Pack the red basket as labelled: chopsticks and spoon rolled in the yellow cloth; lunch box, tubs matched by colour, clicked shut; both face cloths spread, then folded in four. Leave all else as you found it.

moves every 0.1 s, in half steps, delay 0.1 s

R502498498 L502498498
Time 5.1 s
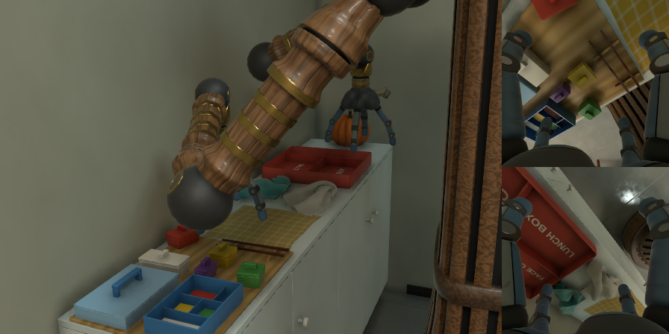C518 R587622705500600500466500406196t500390679i609500679m500609679r391500679e510547636 L477627563500600500534500594195t500610679i610500679m500390679r390500679e478582463

L499498496
hold
L497500496 B499499500
L495500495 B498498499
L495498493 B497497499
L493498493 B496496499
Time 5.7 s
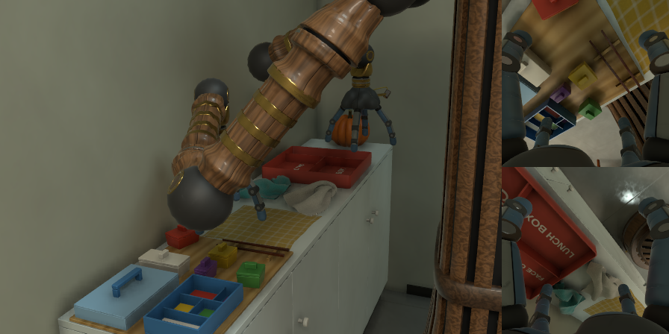C518 R588622705500600500466500406196t500390679i609500679m500609679r391500679e511547637 L476627563500600500534500594195t500610679i610500679m500390679r390500679e479582462

L491498491 B496496499
L489498489 B496496499
L487498490 B495495499
L486500488500498500500 B494494499
L486498488 B494494498
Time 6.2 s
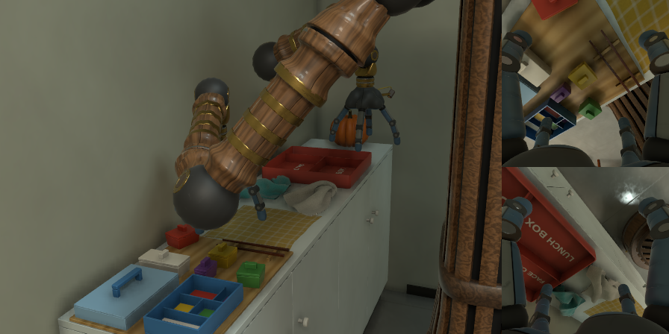C518 R592622707500600500466500406196t500390679i609500679m500609679r391500679e515547639 L476627563500600500534500594195t500610679i610500679m500390679r390500679e482582462

L484498488 B494494498
L480498486 B493493498
L480500484e490492487 B492492498
L480498484e490490487 B492492498
L480498484500498500500e494492489 B492491498
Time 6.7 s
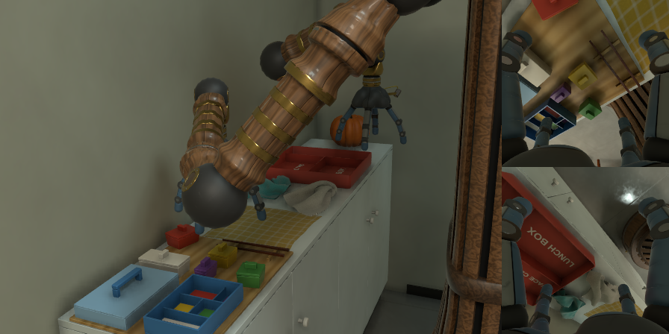C518 R599622709500600500465500406196t500390679i609500679m500609679r391500679e521547642 L476627563500600500534500594195t500610679i610500679m500390679r390500679e485580462

L476498483e496494488 B491491498
L476500483e494496487 B490491497
L475498481e494494487 B490490497
L473498479e494494487 B490489497
L471498480500498502500e494492487 B490489498
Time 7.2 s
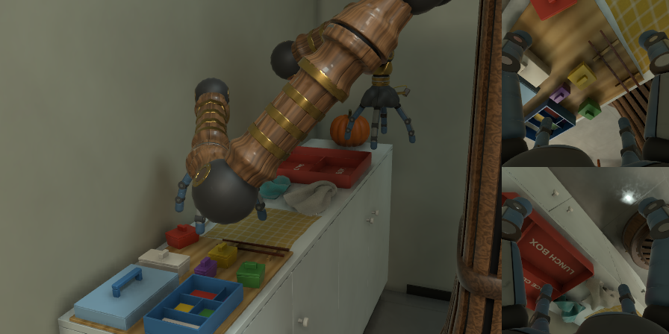C518 R607622712500600500464500407196t500390679i609500679m500609679r391500679e529547646 L476627563500600500534500594195t500610679i610500679m500390679r390500679e490579463

L473500481e494492487 B489490497
L471498480e494492487 B489489497
L471498478500498500500e494494489 B489489497
L471498480e492492489 B488488497
L469500480 B488488497
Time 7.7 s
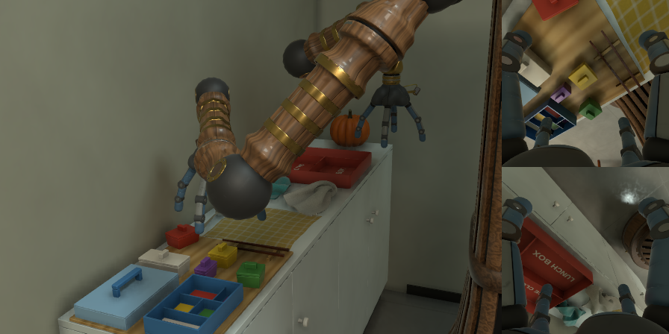C518 R617622715500600500463500407196t500390679i609500679m500609679r391500679e538547650 L476627563500600500534500594195t500610679i610500679m500390679r390500679e496577463

L469498478 B488488497
L469498478500498500500 B488488497
L467500476 B488488496
L467498476 B488488497
L467498478e490488487 B488488497
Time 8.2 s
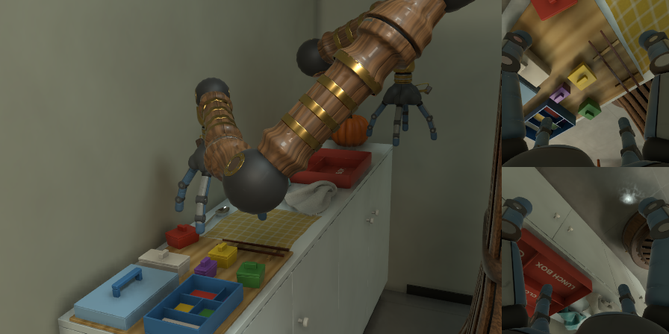C518 R628622719500600500462500408196t500390679i609500679m500609679r391500679e549547655 L476627564500600499534500594195t500610679i610500679m500390679r390500679e503576465

L469498478500498500500e490486487 B488488497
L469500478e492490489 B488488496
L469498478e492490489 B488487497
L469498478500498502500e492490489 B488487497
L469498478 B488488497
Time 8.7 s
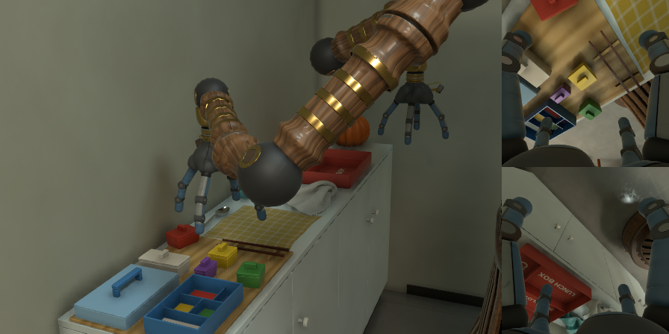C518 R639622723500600500461500408196t500390679i609500679m500609679r391500679e559547659 L476627564500600500534500594195t500610679i610500679m500390679r390500679e509573466

L469500480 B488489497
L469498480 B488489497
L469498478502498500500 B489489497
L471498480 B489489497
L473500481 B489489497
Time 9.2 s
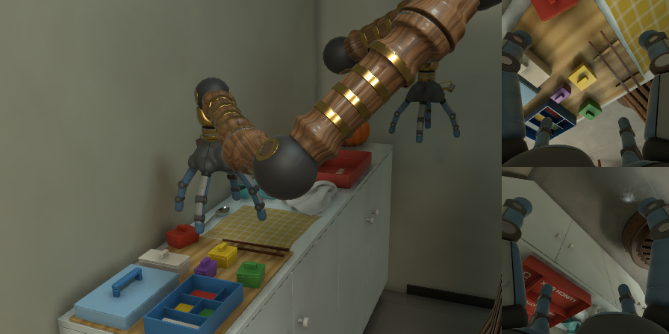C518 R649622726500600500460500409196t500390679i609500679m500609679r391500679e569547663 L476627564500600500534500594195t500610679i610500679m500390679r390500679e516571468

L473500481e489486495 B489489497
L473498481500498500500 B490490497
L475498481 B491490497
L478500483 B491490498
L476498483 B491491498
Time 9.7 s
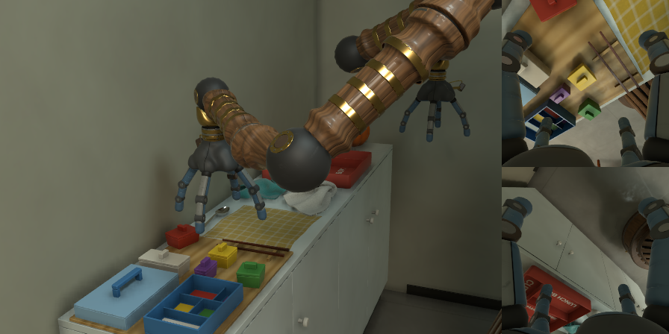C518 R659622729500600500459500409196t500390679i609500679m500609679r391500679e577547667 L476627564501600500534500594195t500610679i610500679m500390679r390500679e521569470

L478498485 B491492498
L480498484500498502500 B492492498
L480498484 B493492498
L482498486 B493493498
L484500488e490488499 B493494498
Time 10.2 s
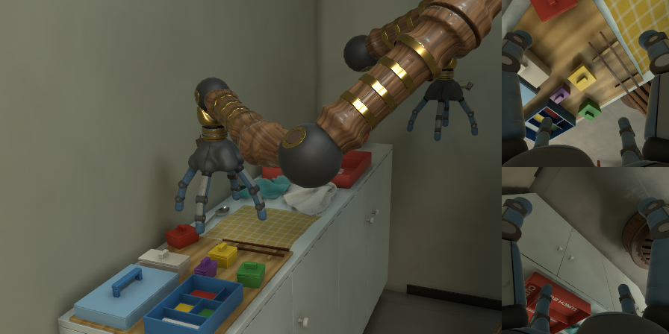C518 R666622731500600500458500409196t500390679i609500679m500609679r391500679e584547669 L476627564500600500534500594195t500610679i610500679m500390679r390500679e525568472

L486500488 B494494498
L486498488 B495494499
L489498489500498500500 B495495499
L491498491 B496496499
L493500493 B497497499
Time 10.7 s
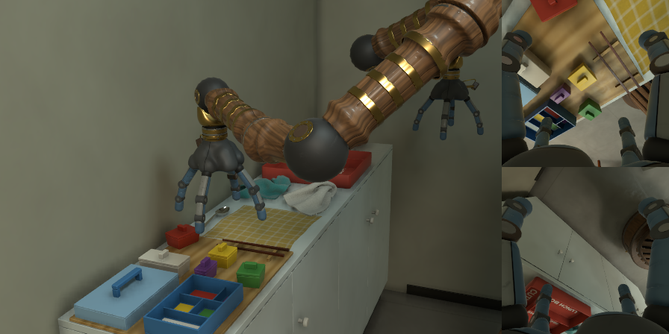C518 R671622732500600500457500410196t500390679i609500679m500609679r391500679e588547671 L476627564500600500534500594195t500610679i610500679m500390679r390500679e528566473

L493500493 B497497499
L493498495 B497498499
L495498495 B498498499
hold
hold
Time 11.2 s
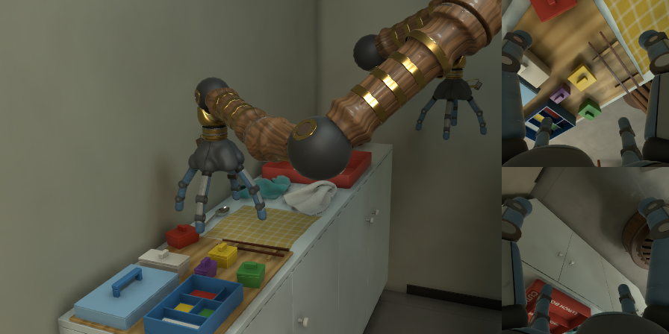C518 R674622733500600500457500410196t500390679i609500679m500609679r391500679e590547672 L476627564500600500534500594195t500610679i610500679m500390679r390500679e529566474

R500498498
hold
hold
hold
R496498497500502500500t500504500i496500500m500496500r504500500 L504500499500504500500t500496500i496500500m500505500r505500500
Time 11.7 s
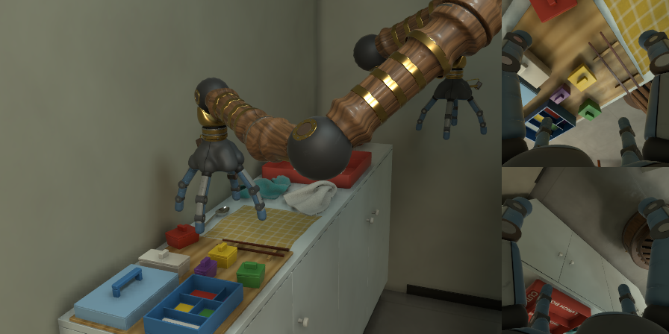C518 R673622733500600500457500410196t500390679i609500679m500609679r391500679e590547672 L476627564500600500534500594195t500610679i610500679m500390679r390500679e529566474

R487498494t500510500i490500500m500490500r510500500 L504500499500510500500t500490500i490500500m500510500r510500500
R477496491500504500500t500511500i489500500m500489500r511500500 L504500499500514500500t500488500i488500500m500512500r512500500
R470496490500506500500t500509500i489500500m500489500r511500500 L506502499500518500500t500491500i489500500m500511500r511500500
R468496488500506500500t500506500i489500500m500489500r511500500 L508504501500520500500t500494500i489500500m500511500r511500500
R466496486500506500500t500505500i489500500m500489500r511500500 L508502501500522500500t500495500i489500500m500511500r511500500
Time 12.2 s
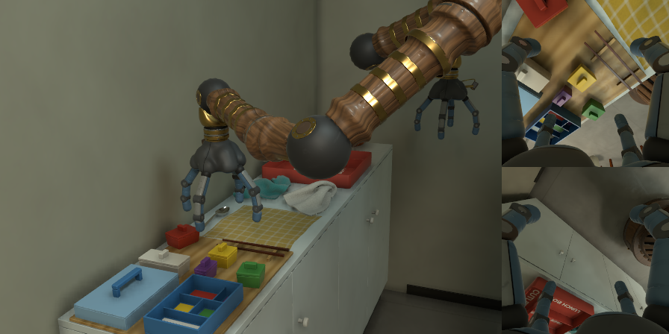C518 R667622731500600500453500412170t500404679i593500679m500593679r407500679e586545668 L478628565500600500547500588169t500595679i594500679m500407679r407500679e528565474

R466496486500508500500t500506500i489500500m500489500r511500500 L508502501500522500500t500494500i489500500m500511500r511500500
R466496488500508500500t500507500i489500500m500489500r511500500 L508502501500522500500t500493500i489500500m500511500r511500500e492490499
R466496488500506500500t500508500i489500500m500489500r511500500 L508504503502522500500t500492500i489500500m500511500r511500500e492490499
R464496487500506502500t500508500i489500500m500489500r511500500 L508502503502522500500t500492500i489500500m500511500r511500500
R464496487500508502500t500509500i489500500m500489500r511500500 L508502501500522500500t500491500i489500500m500511500r512500500
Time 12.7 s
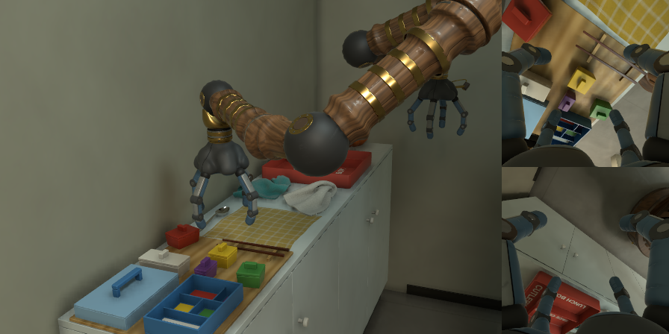C518 R657621728500600500447500415141t500416679i576500679m500576679r424500679e579542661 L479629566500600500565500576140t500584679i576500679m500424679r424500679e527563473

R466496488500508500500t500509500i489500500m500489500r511500500 L508502501500522500500t500491500i488500500m500512500r512500500
R466496488500506500500t500509500i488500500m500488500r512500500 L508502503500522500500t500491500i488500500m500512500r512500500
R466496486500506500500t500509500i488500500m500488500r512500500 L508502503500522500500t500491500i488500500m500512500r512500500
R464496487500508500500t500509500i488500500m500488500r512500500 L508502503500522500500t500490500i488500500m500512500r512500500
R464496489498508500500t500511500i487500500m500487500r513500500 L508502503500522500500t500488500i487500500m500512500r512500500e492488501
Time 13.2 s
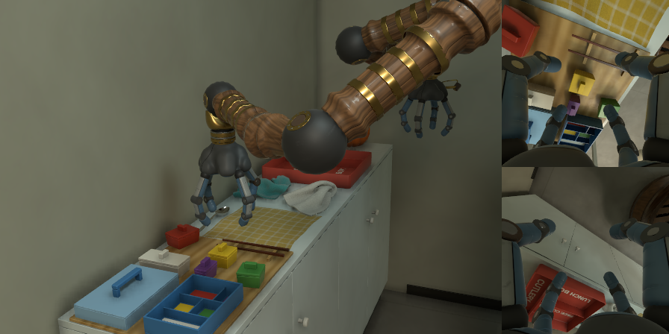C518 R647621725500600500441500419109t500430679i559500679m500559679r441500679e573538653 L481630567500600500580500560108t500569679i559500679m500442679r442500679e526562473

R466496488498506500500t500512500i487500500m500487500r513500500 L510504503500522500500t500488500i487500500m500513500r513500500e492488501
R466496488500506500500t500512500i487500500m500487500r513500500 L508502501500522500500t500488500i487500500m500513500r513500500
R466496488500506500500t500513500i487500500m500487500r513500500 L508502501500522500500t500487500i487500500m500513500r513500500
R466496488500508502500t500513499i487500499m500487499r513500499 L508502501502522500500t500487500i487500500m500513500r513500500
R466496486500508502500t500513499i487500499m500486499r514500499 L508502503502522500500t500487500i487500500m500513500r513500500
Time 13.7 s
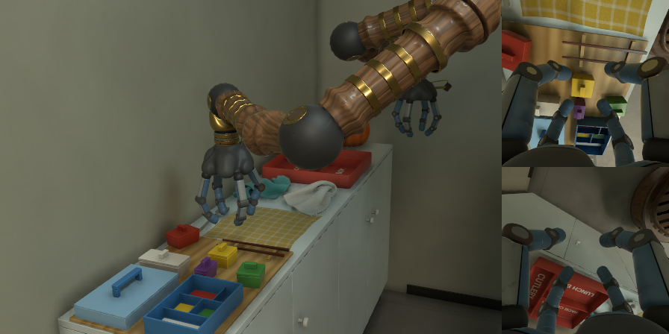C518 R637620722500600500436500423069t500450679i539500679m500539679r461500679e568535646 L483631568500600500591500542068t500549679i539500679m500461679r461500679e525560472

R466496486500506500500t500513500i487500500m500487500r513500500e486494468 L508502503500522500500t500487499i487500499m500513499r513500499
R466498488500506500500t500512500i495500500m500495500r505500500 L508502503500522500500t500487499i488500499m500512499r512500499
R466498488500508500500t500512500i495500500m500495500r505500500 L508504503500522500500t500487500i494500500m500506500r506500500
R464496489500508500500t500509500i499500500m500499500r501500500 L508502503500522500500t500489500i496500500m500504500r504500500e490488503
R464496489500506500500t500506497i486500495m500486495r514500495 L510502503500522500500t500498499i494500498m500505498r505500498
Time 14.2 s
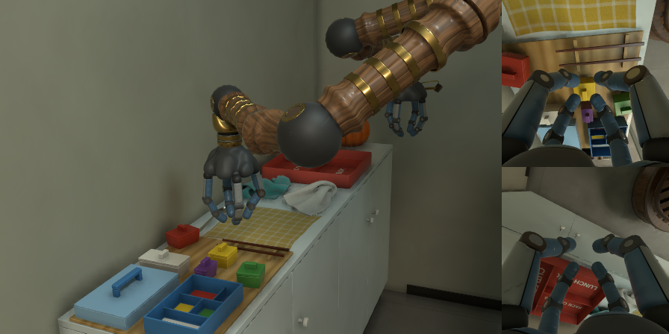C518 R627619719500600500431500428039t500470679i528500679m500528679r472500679e564532638 L485633569500600500598500522034t500528679i525500679m500475679r475500679e524558472

R466496488500506500500t500501500i498500500m500498500r502500500 L508502501500522500500t500490494i480500490m500520490r520500490
R466496488500508500500t500502499i497500498m500496498r504500498 L508502503500522500500t500496500i499500500m500501500r500500501
R466496488500508502500t500513494i485500491m500485491r515500491 L508502503500522500500t500491497i490500495m500510495r510500495
R466496488500506502500t500500501i503500501m500503501r497500501 L508502503500524500500t500484492i480500487m500520487r520500487
R466496488500506500500t500498501i501500501m500501501r499500501 L508502503500524500500t500502502i508500503m500493503r493500503
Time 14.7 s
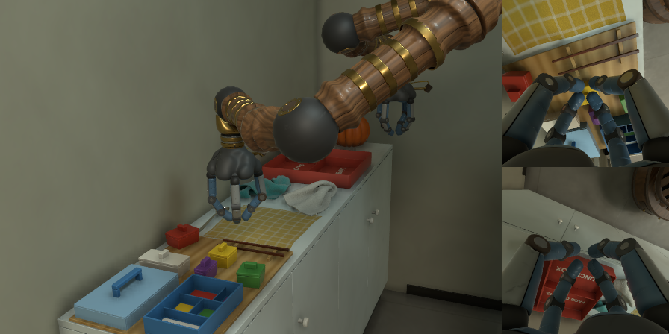C518 R617618716500600500426500433016t500479675i515500673m500515673r485500673e561528631 L487634569500600500600500500007t500516673i510501672m500489672r490501672e523557472

R466498488500508500500t500505498i492500496m500493496r507500496 L510502503500522500500
R466498488498508500500t500499501i503500502m500503502r497500502 L510502503500522500500m500488506e493490505
R466496488498506500500t500505498i494500497m500494497r506500497 L508502503500522500500t500503502e491488505
R466496490500506500500t500495503i511500505m500511505r489500505 L508502503500522500500i502500501e493490505
R466498490500506500500m500509504r491500504 L508502503500522500500e495494507
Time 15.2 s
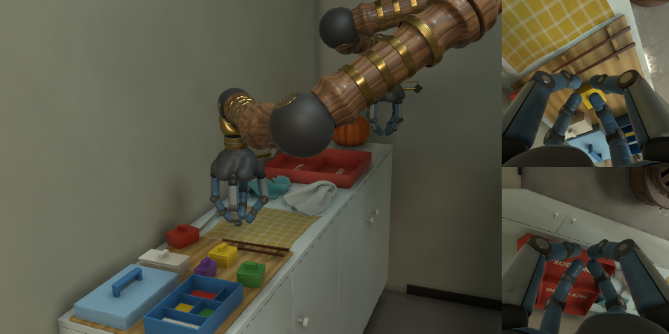C518 R607618713500600500422500438019t500478676i517500675m500516675r484500675e559524624 L489635570500600500598500479026t500523679i523500678m500477679r478500679e521554472

R466498488500508502500t500496503i509500504 L508502503500522500500e495494507
R464496489500508502500 L508502503500522500500e495494507
R466496488500506500500 L508502503500522500500e495492505
R466496488500506500500 L508502503500522500500e495492505
R466496488500508500500 L508502503500522500500e495494507
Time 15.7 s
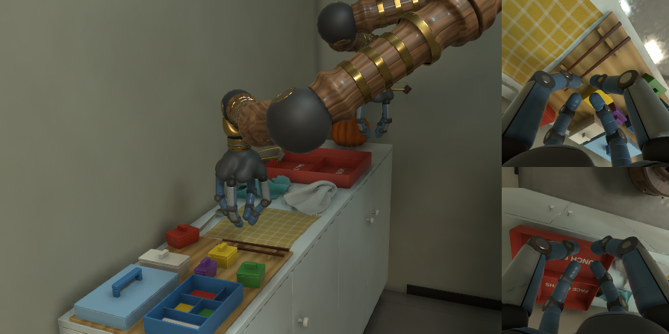C518 R597617710500600500418500443032t500474679i525500678m500525679r475500679e557521617 L491636571500600500591500459027t500524679i523500679m500477679r477500679e520552472

R466496490500508500500 L508502503500522500500e495494507
R466498488500506500500 L511502505500522500500e495494507
R466498488500506502500 L511502505500522500500e495494507
R466496490500506502500 L508502503500522500500e495494507
R466496490500508500500 L508502503500522500500e493492507
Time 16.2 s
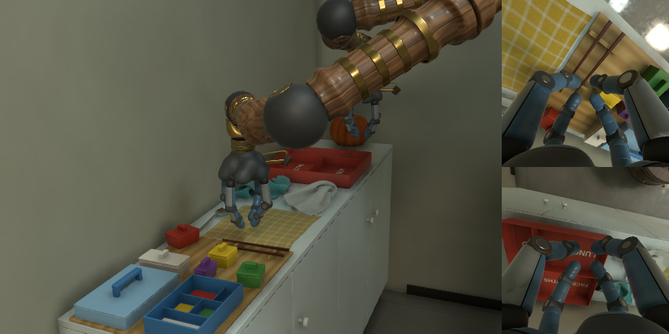C518 R587617707500600500414500449032t500474679i525500678m500525679r475500679e556518612 L493637572500600500580500440027t500524679i523500679m500477679r477500679e519551472

R466496488500508500500 L509502505500522500500
R466496488500506500500 L509502505500522500500
R466496488500506500500 L510502503500522500500
R466498490500508500500 L510502503500524500500
R466498490500508502500 L509502505500524500500
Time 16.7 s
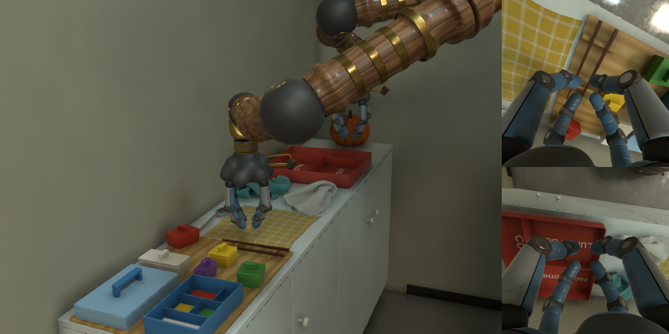C518 R578616704501600500411501455032t500474679i525500678m500525679r475500679e556516606 L494638573500600500565500424027t500524679i523500679m500477679r477500679e518549473

R466496490500506502500 L509502505500522500500
R466496488500506500500 L508502503500522500500
R466496488500506500500 L508502503500522500500
R466498490500506500500 L508502503500522500500e493490509
R468498490500508500500 L508502503500522500500e493490509
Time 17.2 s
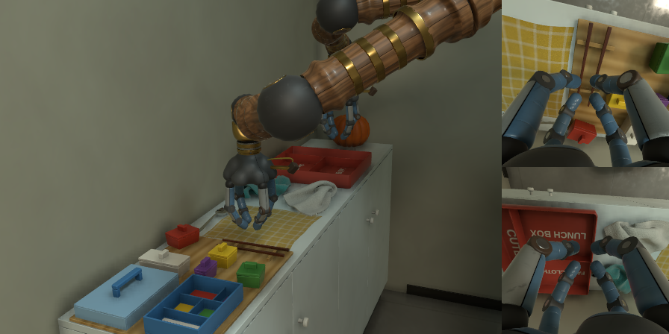C518 R568615701500600500408501461032t500474679i525500678m500525679r475500679e555513602 L496639574500600500548500412027t500524679i523500679m500477679r477500679e517547474

R472496489500506502500 L508502503500518500500e495494509
R477496491498504502500 L508502503500516500500e497496508
R483498494498504500500e502506498 L506500503500512500500e497496506
R490498497500504500500 L506500503500508500500
R496500499
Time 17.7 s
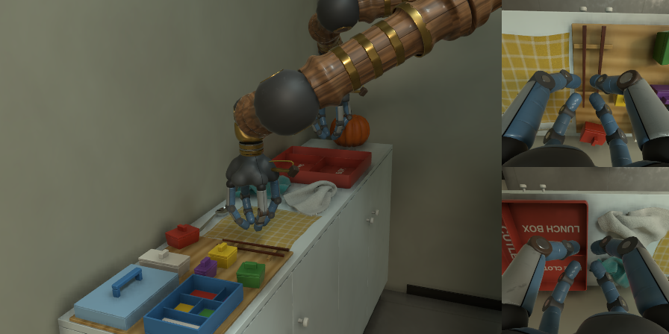C518 R561615699500600500406500466032t500474679i525500678m500525679r475500679e555513599 L497640575500600500535500406027t500524679i523500679m500477679r477500679e516546475

L502496502500502500500
hold
L502498500
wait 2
R504498501 L504498501
L504496501
hold
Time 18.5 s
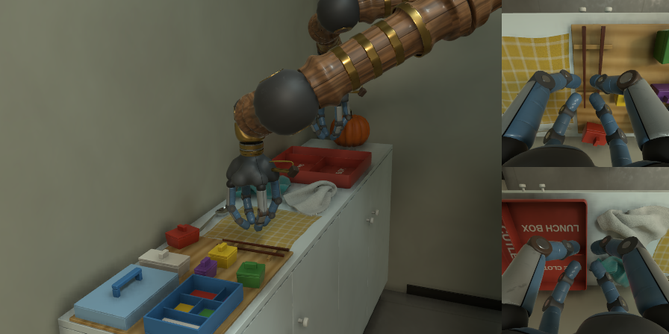C518 R561615699500600500406500466032t500474679i525500678m500525679r475500679e555513599 L498640575500600500534500406027t500524679i523500679m500477679r477500679e516545475

hold
hold
L502506500
L504516499
L504526501
L503532504
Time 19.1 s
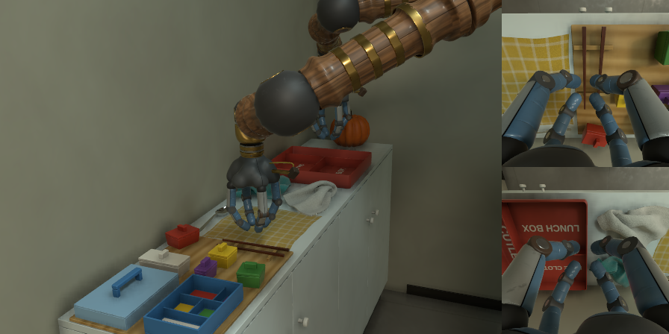C518 R561615699500600500406500466032t500474679i525500678m500525679r475500679e555513599 L498642575500600500534500406027t500524679i523500679m500477679r477500679e517547475

L502536502500500502500
L502538500
L502534502
L502528502e504512514
L502520502e501506510
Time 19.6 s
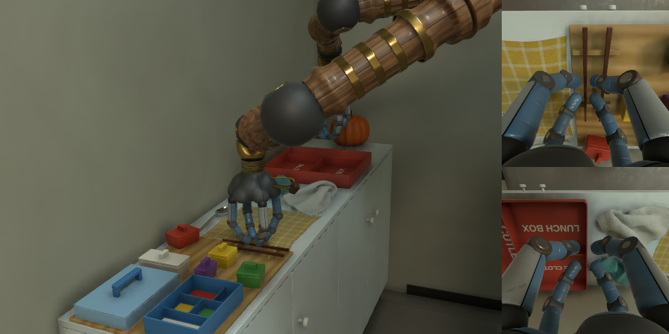C518 R561615699500600500406500466032t500474679i525500678m500525679r475500679e555513599 L498652575500600500534500406027t500524679i523500679m500477679r477500679e519552478

L502514500e501506508
L502508500e501504506
hold
hold
hold
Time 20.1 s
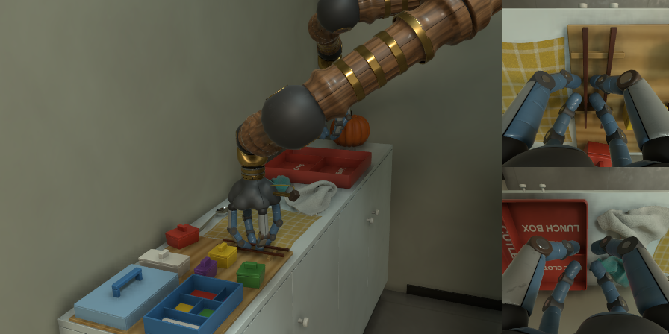C518 R561615699500600500406500466032t500474679i525500678m500525679r475500679e555513599 L498655575500600500534500406027t500524679i523500679m500477679r477500679e519553478

Lt500495500i496500500m500505500r505500500
hold
Lt500494500i495500500m500505500r505500500
Lt500494500i495500500m500505500r506500500
Lt500494500i495500500m500505500r505500500
Lt500494500i495500500m500506500r506500500
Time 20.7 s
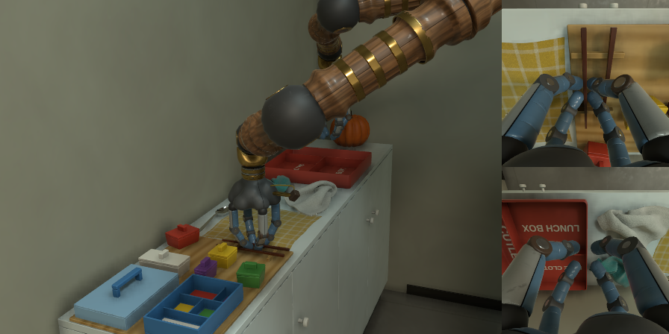C518 R561615699500600500406500466032t500474679i525500678m500525679r475500679e555513599 L498655575500600500534500406012t500515680i518500679m500483680r484500680e519552478

Lt500497498i496500498m500504498r504500498
Lt500494495i491501494m499509494r509499494
Lt500491493i486501491m499514490r514499491
Lt500490494i487502492m498514491r513498492
Lt500491495i489504494m497512493
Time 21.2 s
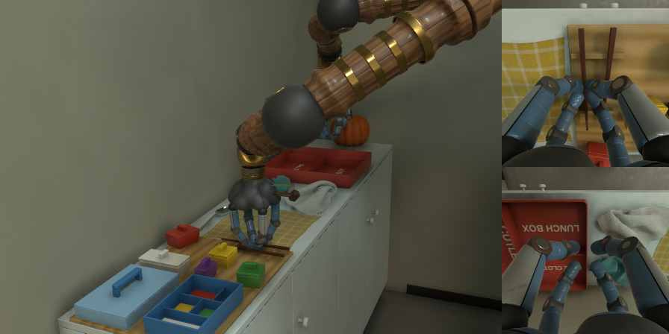C518 R561615699500600500406500466032t500474679i525500678m500525679r475500679e555513599 L498655575500600500534500406006t500513678i514498677m502487677r488502678e519553478

Lr511496493
Li489505494
Lm496511494
hold
hold
L504486501500504500500i489506494r511495494
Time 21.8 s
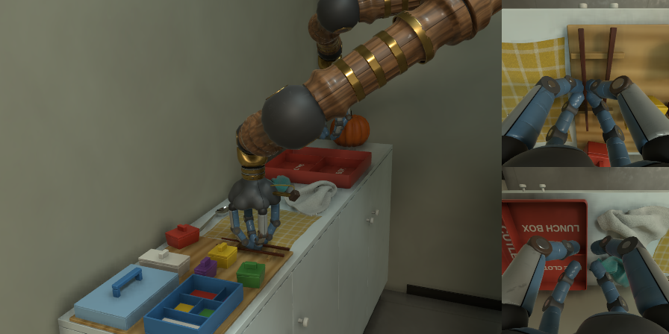C518 R561615699500600500406500466032t500474679i525500678m500525679r475500679e555513599 L498655575500600500534500406006t500513678i514498677m502487677r488502677e519553478

L504472503500508500500
L505462507500514500500i489507493m495512493r511494494
L508460511500522500500
L511470521500528500500
L514482526500532500500i489508494
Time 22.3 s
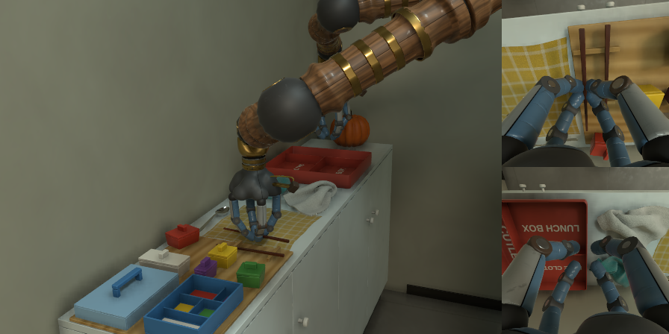C518 R561615699500600500406500466032t500474679i525500678m500525679r475500679e555513599 L499648577500600500521500402006t500513678i514498677m502487677r488502678e516548479

L516490528500534500500e486482534
L516494528500534500500
L516496530500534500500
L516498530500534500500i489509493m494511493r511493493
L516498530500534500500
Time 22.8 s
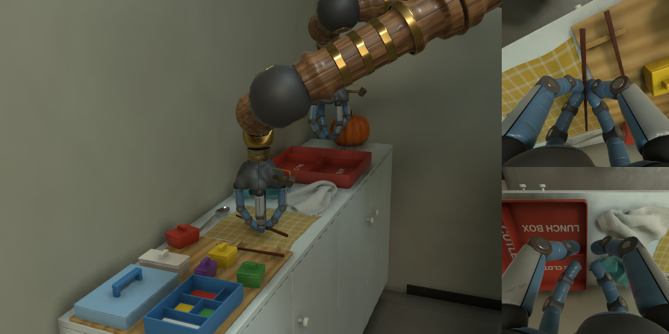C518 R561615699500600500406500466032t500474679i525500678m500525679r475500679e555513599 L502646585500600500489500401006t500513678i514499677m502487677r488502678e513544487

L516498530500534500500
L516498530500534500500
L516498528500532500500t501491495i489509494m493511494r511492494e493488537
L516498528500532500500e493488537
L514498530500534500500e495490537
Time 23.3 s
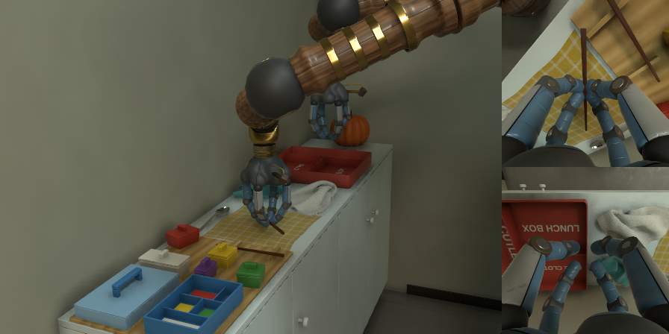C518 R561615699500600500406500466032t500474679i525500678m500525679r475500679e555513599 L506646593500600500458500409006t500513678i514499677m502487677r488501678e511541496

L516498530502534500500e496494535
L516496530502534500500
L516498528500534502500
L516498528500534502500t501491495m492511494
L516498528500532500500
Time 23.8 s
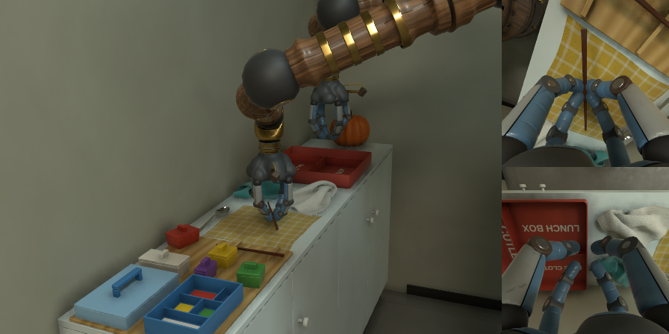C518 R561615699500600500406500466032t500474679i525500678m500525679r475500679e555513599 L510646601500600500431500427007t500513678i514499677m502487677r488501678e511539504

L516498530500532500500
L516502530500534500500
L514506528500534500500e503494538
L513512524502534500500e505498536
L513520522502532502500t501491494m491511493r512492493e508508533
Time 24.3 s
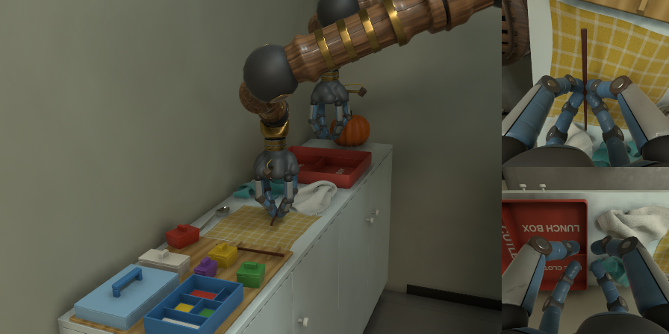C518 R561615699500600500406500466032t500474679i525500678m500525679r475500679e555513599 L514647609500600500412500453007t500513678i514499677m501487678r488501678e511537513

L510532515500524502500t501491495e512516529
L507538505500516500500t501491495e511520521
L502534502502510500500t501491495e510518513
L502524498500506500500t501490495
L502510498t501490495r512491493
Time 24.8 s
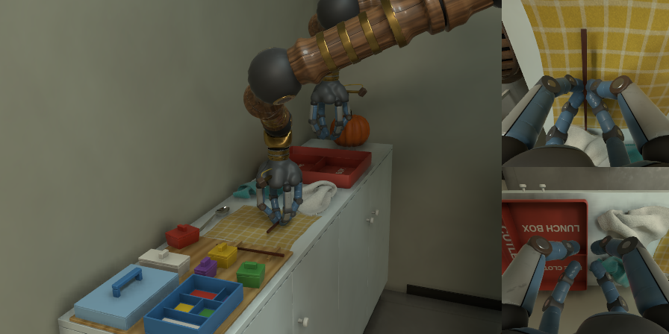C518 R561615699500600500406500466032t500474679i525500678m500525679r475500679e555513599 L515656612500600500405500469007t500513678i514499677m501487677r488501678e513541518

Lt501490495
L502498500502500502500t501491495
Lt501491494
L500498498500500500500t501491494
Lt501491494
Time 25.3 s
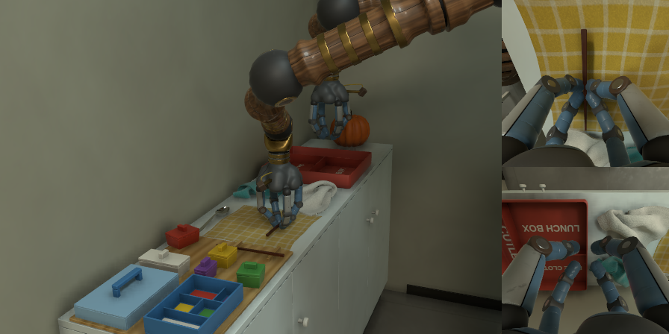C518 R561615699500600500406500466032t500474679i525500678m500525679r475500679e555513599 L515657612500600501405500470007t500513678i514499677m501487677r487501678e514541518

L502498500t501491495
Lt501491495
L502500500500498500500t501491495
L502502500500496500500t501490495
L502504498500496502500t502490495
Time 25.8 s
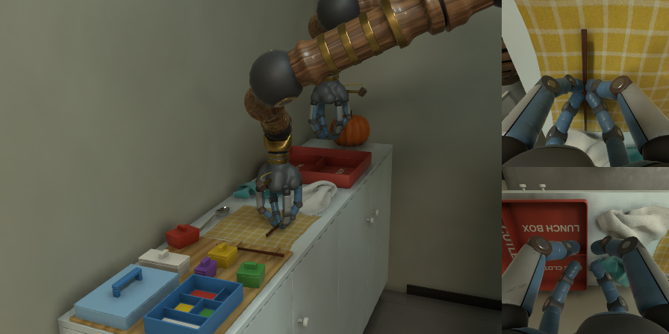C518 R561615699500600500406500466032t500474679i525500678m500525679r475500679e555513599 L515657612500600500405500469007t500513678i514499677m501487677r488501678e514542518

L502504498500496502500t502490495
Lt502491494
Lt500491495i488501493m499513493r513499492
hold
hold
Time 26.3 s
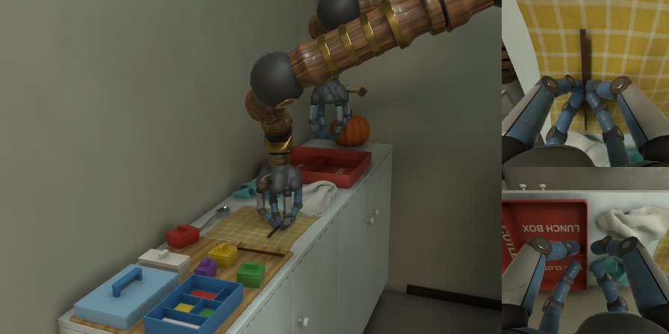C518 R561615699500600500406500466032t500474679i525500678m500525679r475500679e555513599 L515658612500600500406500467006t500512678i514498677m502487677r488501677e514542518

L502498500
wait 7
Lt500492495r512499493
Lt500497497i494502496m498507496r506499496
Lt500505500i503502500m498497500r496498500
Lt500510501i508502501m498491501r489498501
Lt500510501i509502502m498489502r489498502
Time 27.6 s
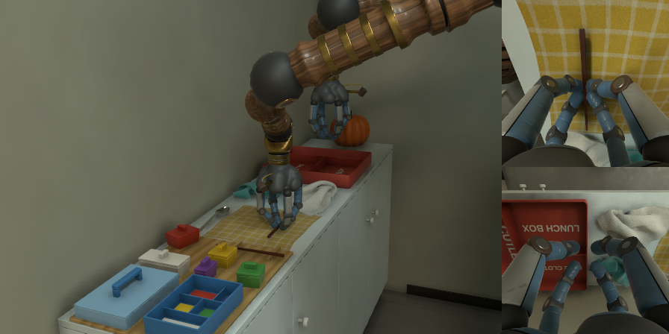C518 R561615699500600500406500466032t500474679i525500678m500525679r475500679e555513599 L515658612500600500406500467011t500516678i516498677m502485677r486502677e514542518

Lt500507501m498491502r490499502
Li503500501m499496501r496500501
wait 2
Li502500500
Lt500500501
hold
Li500500501
Li499500500r501500500
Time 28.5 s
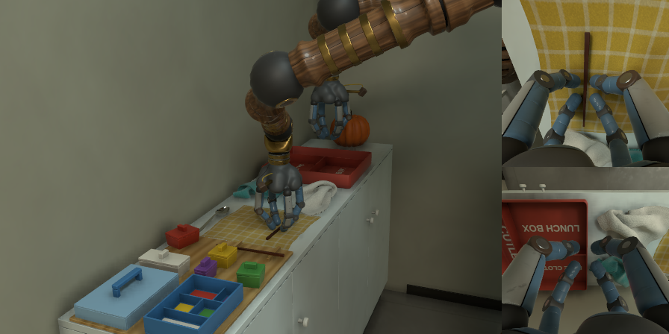C518 R561615699500600500406500466032t500474679i525500678m500525679r475500679e555513599 L515658612499600500406500467027t500523679i524500679m500476679r477500679e514542518

Li499500500
hold
Lt500501500m501500500
L502490500500498500500i499500500
L502476498500496500500
L499460496500490498500
L499448490500484498500t500499500
L495454480500478500500
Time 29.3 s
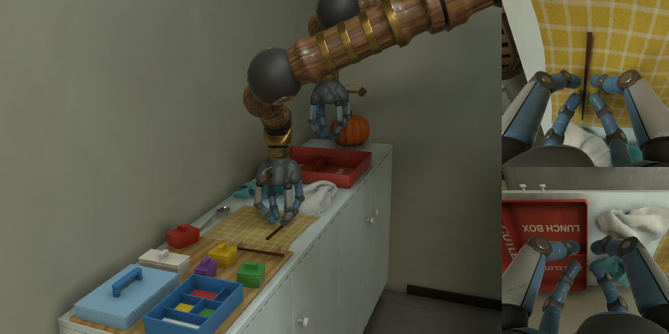C518 R561615699500600500406500466032t500474679i525500678m500525679r475500679e555513599 L515650611500600500408500460028t500524679i523500679m500476679r477500679e512539515

L492468473500472500500e491488475
L490484467498466500500
L487492463500466500500
L487496463500466498500
L489498463500466498500
